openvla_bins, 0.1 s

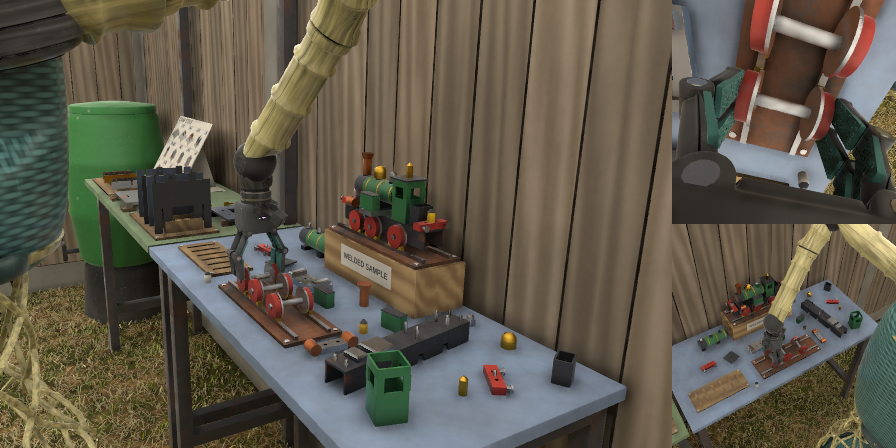R -168 94 1267, -1 96 26, -86 13 -50, 80. Base. Camera 484, 2 -97 -26

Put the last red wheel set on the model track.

128 128 128 128 128 128 157 128 128 128
